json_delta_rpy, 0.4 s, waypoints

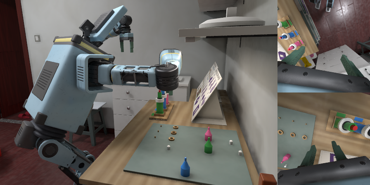R 459 -336 181, 0 0 -100, 47 88 0, 48. L 484 119 403, 0 0 -100, 0 100 0, 110. Base. Camera -384 -1179 476, 58 78 -24, 80 -60 -3

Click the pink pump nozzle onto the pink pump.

{"right": {"position": {"x": -22.7, "y": -156.6, "z": -39.0}, "rotation": {"roll": -0.1, "pitch": 0.0, "yaw": 0.0}}, "left": {"position": {"x": 0.1, "y": 0.1, "z": 0.0}}, "base": {"forward": 0.0, "left": 0.1, "turn_left": 0.0}}
